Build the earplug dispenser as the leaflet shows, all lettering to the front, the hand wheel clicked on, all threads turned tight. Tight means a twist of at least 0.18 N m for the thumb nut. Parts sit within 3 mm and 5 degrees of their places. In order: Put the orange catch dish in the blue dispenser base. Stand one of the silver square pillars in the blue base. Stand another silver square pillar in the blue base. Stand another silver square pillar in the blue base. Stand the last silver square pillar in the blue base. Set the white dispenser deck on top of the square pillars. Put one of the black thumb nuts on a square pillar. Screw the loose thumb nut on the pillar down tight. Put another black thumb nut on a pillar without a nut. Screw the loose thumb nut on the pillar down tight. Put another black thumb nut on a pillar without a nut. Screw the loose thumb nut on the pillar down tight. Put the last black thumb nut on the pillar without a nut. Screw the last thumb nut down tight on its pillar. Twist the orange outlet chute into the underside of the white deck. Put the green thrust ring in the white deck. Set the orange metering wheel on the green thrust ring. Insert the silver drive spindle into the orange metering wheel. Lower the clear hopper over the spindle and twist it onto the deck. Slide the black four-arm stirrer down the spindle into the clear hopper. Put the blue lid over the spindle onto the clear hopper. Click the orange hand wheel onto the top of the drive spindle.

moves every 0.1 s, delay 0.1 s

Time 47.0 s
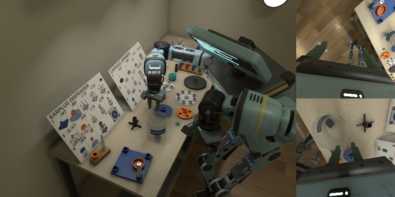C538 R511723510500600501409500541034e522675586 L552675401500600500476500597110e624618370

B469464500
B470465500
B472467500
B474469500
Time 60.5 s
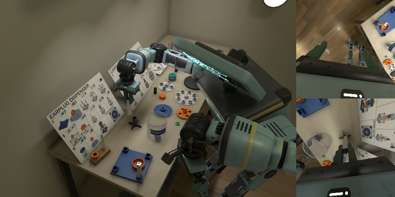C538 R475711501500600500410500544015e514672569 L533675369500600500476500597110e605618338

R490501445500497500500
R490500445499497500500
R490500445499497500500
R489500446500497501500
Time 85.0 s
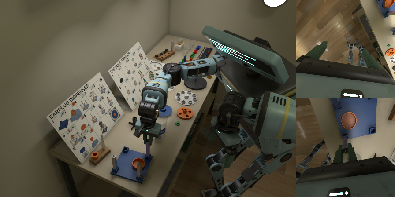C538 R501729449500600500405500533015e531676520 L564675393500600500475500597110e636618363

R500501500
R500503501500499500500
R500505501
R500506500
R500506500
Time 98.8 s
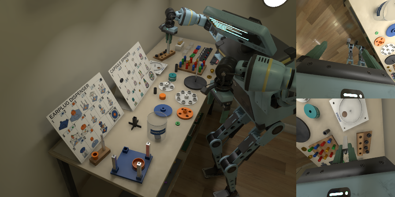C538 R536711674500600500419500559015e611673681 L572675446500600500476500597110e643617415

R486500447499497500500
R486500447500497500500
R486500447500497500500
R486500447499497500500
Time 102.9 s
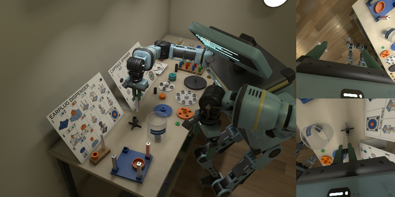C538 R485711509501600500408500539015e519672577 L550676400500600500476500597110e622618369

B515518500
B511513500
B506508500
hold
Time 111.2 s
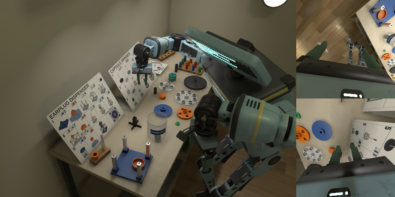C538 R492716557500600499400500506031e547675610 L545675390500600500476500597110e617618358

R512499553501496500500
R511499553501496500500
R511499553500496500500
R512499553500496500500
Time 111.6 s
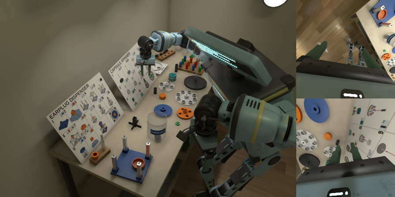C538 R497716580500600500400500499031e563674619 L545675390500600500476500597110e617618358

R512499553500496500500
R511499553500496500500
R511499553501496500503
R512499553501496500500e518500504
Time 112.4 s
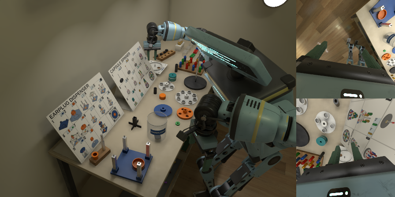C538 R507715629500600499401500486034e583672624 L545675390500600500476500597110e617618358

R512502552501496500500
R511511549500496500500
R509523544500496500500
R507536536501497500500
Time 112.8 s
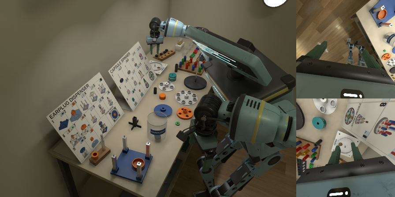C538 R512718651500600499402500480034e583672624 L545675390500600500476500597110e617618358

R505544528501498500500
R504545522
R504542518501499500500
R503532513
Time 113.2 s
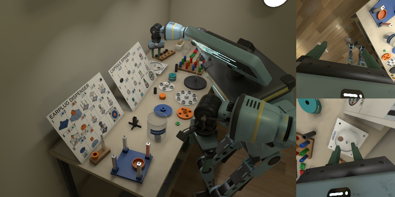C538 R514734662500600499403500477034e580673624 L545675390500600500476500597110e617618358

R501520508500499501500
R501510504
hold
hold
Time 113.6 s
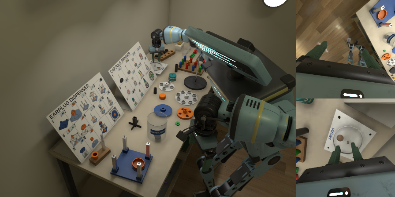C538 R514744666500600499403500476034e577674623 L545675390500600500476500597110e617618358

hold
R497507501
R495514502501500499500
R495520502
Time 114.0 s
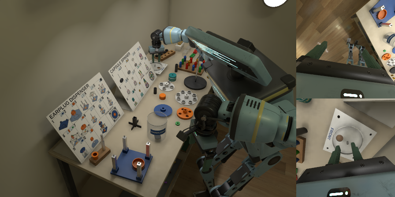C538 R513747667500600500403500476034e574675622 L545675390500600500476500597110e617617358

R496521502
R498518502
R499513501
R500507500
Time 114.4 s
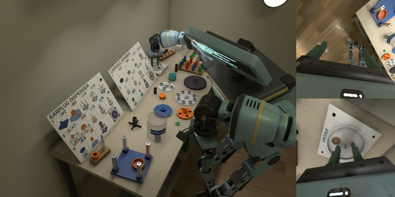C538 R512755667501600500403501476034e570677621 L545675390500600500476500597110e617617358

hold
R500500500
hold
R500500500500500500466
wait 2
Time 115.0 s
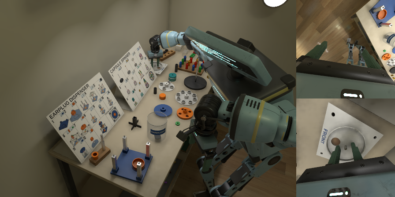C538 R512755667500600500403501476026e570677621 L545675390500600500476500597110e617617358

hold
hold
hold
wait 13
Re500499500
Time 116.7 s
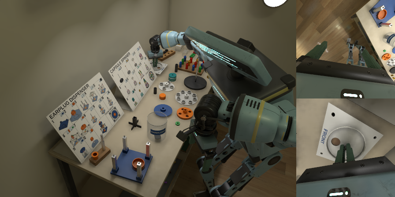C538 R512755667500600500403500476007e570677621 L545675390500600500476500597110e617617358

hold
Re500500500
Re500500501
Re500500501
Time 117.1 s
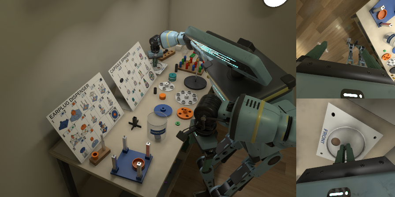C538 R512755667500600500403500476007e570677621 L545676390500600500476500597110e617617358

Re500498500
Re500498500
Re500498499
R500492500e497488499 Le501500500
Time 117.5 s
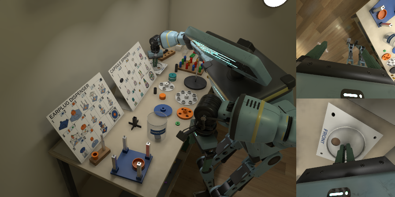C538 R512755667500600500403500476007e570677621 L545675390500600500476500597110e617618358

R500482500e501482499
R499463500e503473500
R497445499
R496434497
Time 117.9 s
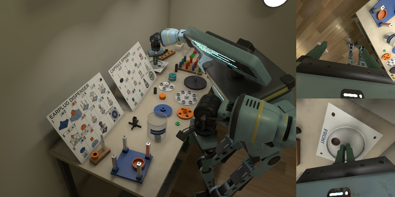C538 R513748668501600500403501477007e570673621 L545675390500600500476500597110e617618358

R498439498
R499449499
R499448501
R500448501
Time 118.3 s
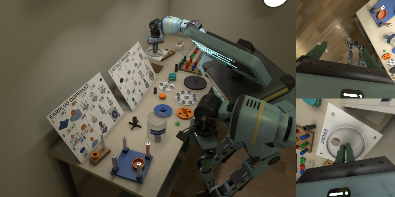C538 R512723667500600501403501476007e573659621 L545675390500600500476500597110e617618358

R500448500
R501448500
R501449499
R503459489e506476493
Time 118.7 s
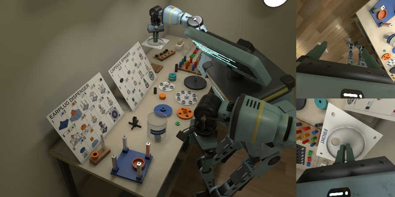C538 R512697667500600501403501476007e571650618 L545675390500600500476500597110e617618359

R508474476500499501500e524475498
R512486466
R513496458499499500500
R510501453
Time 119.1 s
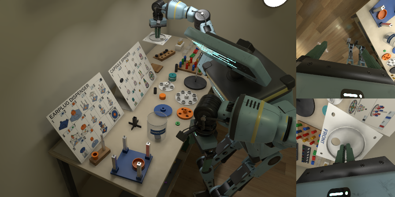C538 R516690656499600501403500475007e581642617 L545675390500600500476500597110e617618358

R504501449499499500500
R498499448499499500500
R492499448499499500500
R488501450499499500500
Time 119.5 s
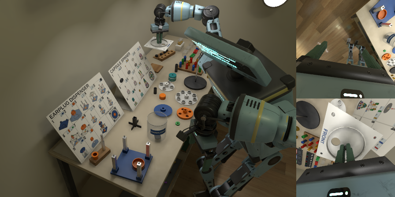C538 R517690632500600501404500473007e592634614 L545675390500600500476500597110e617618359

R484503455499499500500
R485504465
R488503476500499500500
R493502486
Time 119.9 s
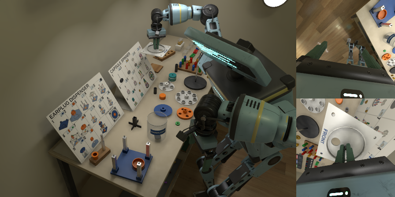C538 R511691616500600501404500472007e588633613 L545675390500600500476500597110e617618359

hold
hold
hold
R500499500 B502502500
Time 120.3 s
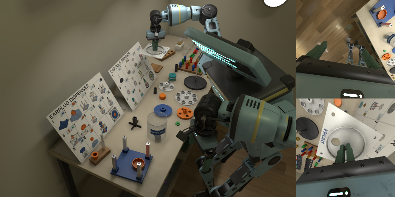C538 R511692615500600500404500472007e588633613 L545675390500600500476500597110e617618358

B508509500
B516517499
R498498497500500500500 B520523499
B520522499
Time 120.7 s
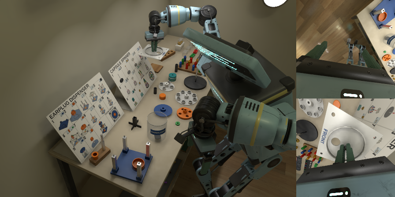C538 R508692610500600500404500472007e585633609 L542675385500600500477500597110e614618354

B514516500
B506507500
hold
hold
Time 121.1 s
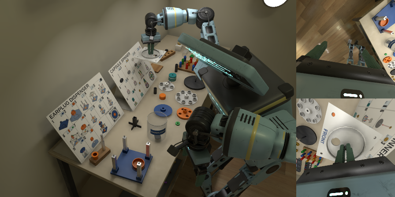C538 R504692602500600500404500472007e581633601 L538675377500600500477500597110e610618346

hold
hold
hold
hold
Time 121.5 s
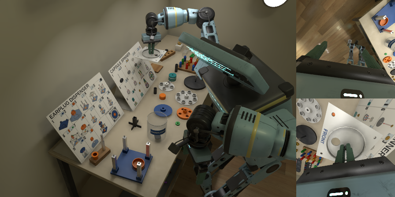C538 R504692603500600500404500472007e581633601 L538675377500600500477500597110e610618346

hold
hold
hold
hold
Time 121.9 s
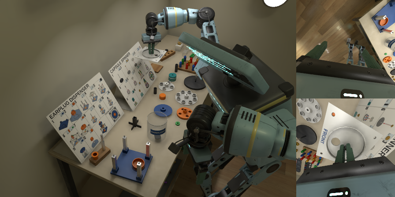C538 R504692603500600500404500472007e581633601 L539675378500600500477500597110e610618346

Re501512507
Re500524513
Re499530514
Re498529512
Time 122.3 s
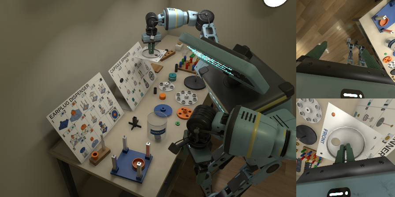C538 R504691603500600500404500472007e582638604 L539675377500600500477500597110e610618346

Re496526510
Re495525508
Re495525507
Re494524506
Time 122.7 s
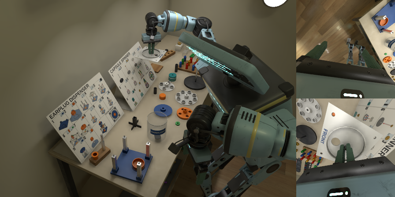C538 R504692603500600500404500472007e580650608 L539676377500600500477500597110e610618346

Re494522505
Re494522504
R500500499e493517502
Re494512501
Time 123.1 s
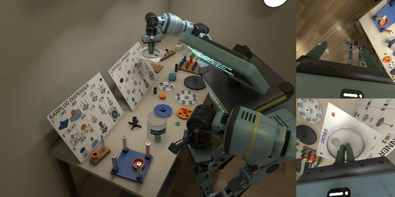C538 R504692603500600500404500472007e577661611 L539675378500600500477500597110e610618346

hold
hold
hold
hold
R500501490
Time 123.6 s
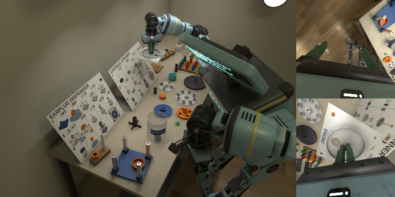C538 R504692603500600500404500472007e577663611 L539675377500600500477500597110e610618346

R499503477e499495499
R498506463500499500500e496490498
R498508452e491495498
R498509448500499500500
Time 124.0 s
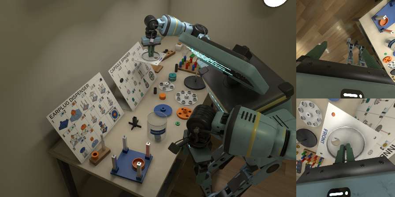C538 R504693594500600500404500472007e576661611 L539675378500600500477500597110e610618346

R498509447
R498509447499499500500
R498510446
R498510447500499500500
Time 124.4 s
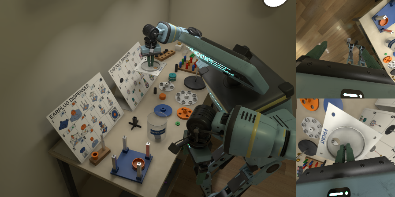C538 R504697571500600500404500471007e566668609 L539675378500600500477500597110e610618346

R497509447500498500500e456530482
R497509447e460516480
R498508447e461508477
R499509447e462508475
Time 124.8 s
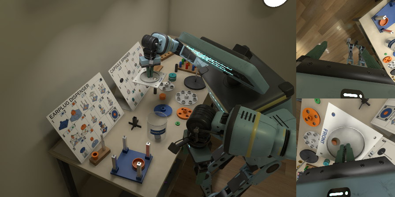C538 R503702548500600500405500469007e547680602 L538675378500600500477500597110e610617346

R498509447499499500500e464503474
R498510447e465497471
R498509447500499500500e467492471
R498508447500499500500e468486467
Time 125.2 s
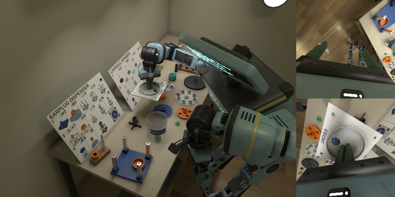C538 R502706525500600500405500468007e531682590 L539675377500600500477500597110e610618346

R498509447499499500500e471482466
R498509447499498500500e473480464
R498509448e475485463
R498509448e476493457
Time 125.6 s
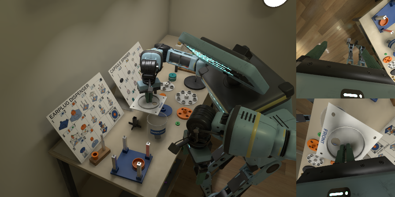C538 R502711499500600501406501466007e515673570 L539675377500600500477500597110e610618346

R498509447499499500500e478500454
R497509447e481502453
R498509447
R498510447500499500500
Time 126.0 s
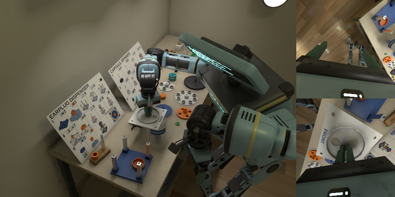C538 R501714479501600500406501465007e508673555 L538675377500600500477500597110e610618346

R498509447
R498509450499499501500
R498508455499499501500
R499506467
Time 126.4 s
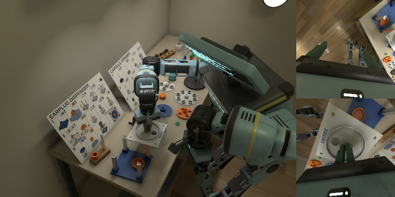C538 R500719454500600500407500464007e504675528 L539675377500600500477500597110e610618346

R499503479
R499501490
hold
hold
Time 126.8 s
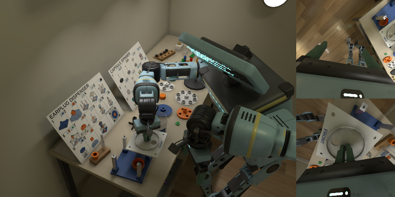C538 R500720446500600500407500464007e504676523 L539675377500600500477500597110e610618346

hold
R493499498
R485500494
R475500490
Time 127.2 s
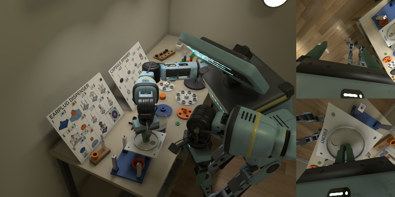C538 R498720446500600500407500464007e504676522 L539675377500600500477500597110e610618346

R468500488
R467500488
R472502490500500500500
R483505493
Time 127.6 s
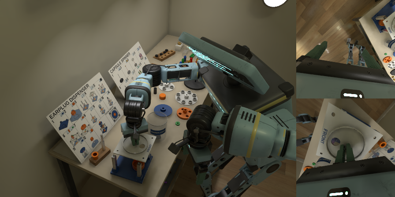C538 R484721440501600500407501464007e506675513 L538675377500600500477500597110e610618346

R492508497
hold
R500502500
hold
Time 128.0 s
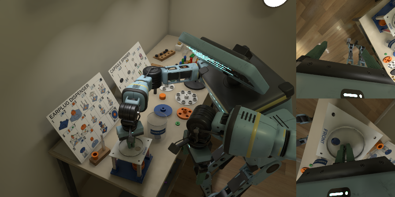C538 R482723439500600500407500464007e506676512 L539675377500600500477500597110e610618346

hold
R500500500
R500503500
R500505500
R500505500
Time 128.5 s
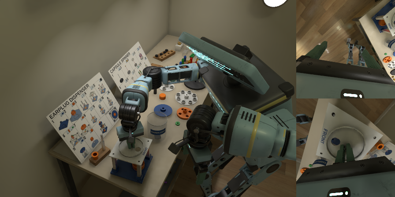C538 R482724439500600500407500464007e506676512 L539675377500600500477500597110e610618346

R500505500501500501500
R500505500
R501505500
R500505500
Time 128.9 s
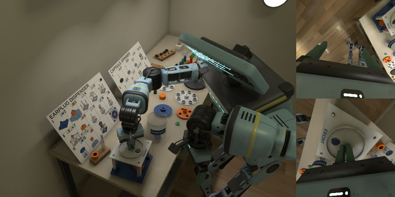C538 R482727439500600501407500464007e506677512 L539675377500600500477500597110e610618346

R500504500
hold
hold
R500500500
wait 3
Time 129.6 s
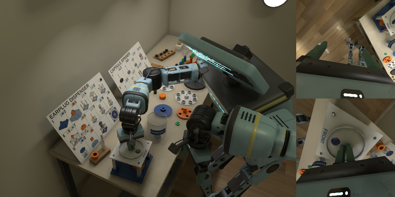C538 R482727439499600501407500464007e506678512 L539675377500600500477500597110e610618346

hold
hold
R500500500500500499513
hold
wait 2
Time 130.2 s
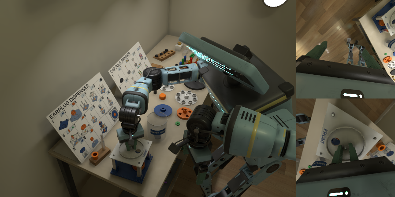C538 R482727439500600501407501464020e506678512 L539675377500600500477500597110e610618346

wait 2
R500490500
R500480502500500500508
R500476512
R501480524499499501509
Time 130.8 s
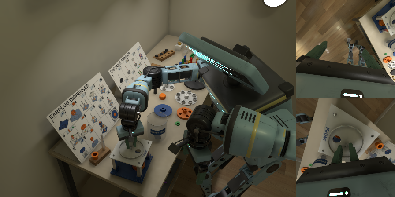C538 R482720441500600501407500463028e506674514 L539675377500600500477500597110e610618346

R501491535
R501502539
R501507532
R501506520
